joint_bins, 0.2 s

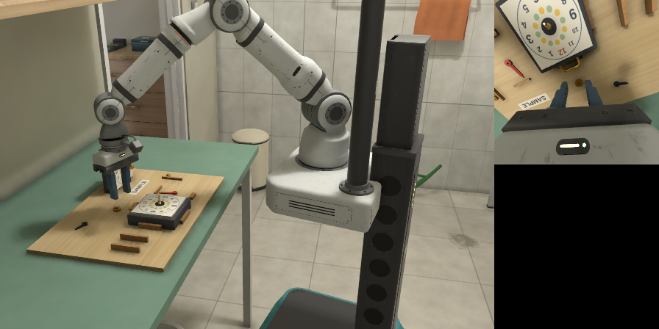R joints -45 41 91 1 49 52, 477 417 72, -1 0 -100, 13 99 0, 34. Torso joints 486. Camera -309 1289 626, 40 -83 -39, -90 -43 -1

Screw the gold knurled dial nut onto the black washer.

130 137 122 128 125 99 79 128
